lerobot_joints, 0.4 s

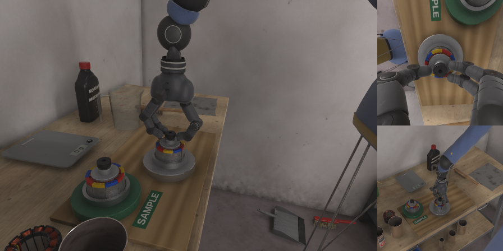R joints 127 0 -140 111 -32 20 -161, 667 62 104, -1 1 -100, 100 -8 -1, 32, tips 0 -28 159, 15 27 160, -15 27 160. Torso joints 761. Camera 494 572 399, 21 -88 -43, -96 -27 7
{"j1.pos": 127.3, "j2.pos": -0.3, "j3.pos": -140.3, "j4.pos": 111.1, "j5.pos": -32.2, "j6.pos": 20.0, "j7.pos": -160.8, "grip.pos": 21, "thumb_x.pos": 0.0, "thumb_y.pos": -28.3, "thumb_z.pos": 158.9, "index_x.pos": 15.2, "index_y.pos": 26.6, "index_z.pos": 160.5, "middle_x.pos": -15.2, "middle_y.pos": 26.6, "middle_z.pos": 160.2, "t1.pos": 760.7}

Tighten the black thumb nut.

{"j1.pos": 127.4, "j2.pos": -0.5, "j3.pos": -140.3, "j4.pos": 111.2, "j5.pos": -32.3, "j6.pos": 19.9, "j7.pos": -160.6, "grip.pos": 21, "thumb_x.pos": 0.0, "thumb_y.pos": -28.2, "thumb_z.pos": 159.0, "index_x.pos": 15.2, "index_y.pos": 26.6, "index_z.pos": 160.4, "middle_x.pos": -15.2, "middle_y.pos": 26.4, "middle_z.pos": 160.2, "t1.pos": 760.9}
